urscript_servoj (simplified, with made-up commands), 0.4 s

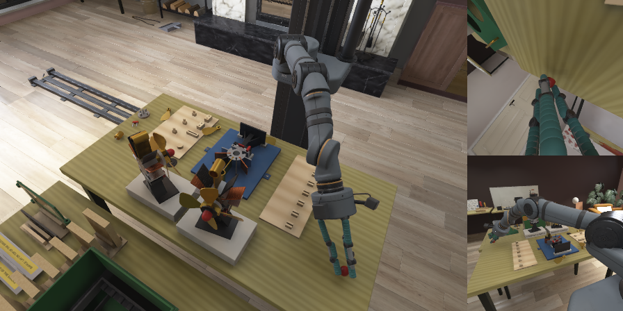R joints -2 -32 73 44 30 20 41, 796 447 50, 52 55 -65, -44 -48 -76, 28. Torso joints 711. Base. Camera 1177 339 745, -59 -35 -73, -52 85 1
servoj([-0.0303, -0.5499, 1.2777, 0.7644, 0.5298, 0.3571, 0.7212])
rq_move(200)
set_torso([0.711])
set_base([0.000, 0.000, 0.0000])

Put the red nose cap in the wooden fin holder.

servoj([0.5253, -1.1199, 1.1776, 0.9031, 0.7181, 0.4878, 0.3428])
rq_move(223)
set_base([0.000, 0.000, -0.0001])
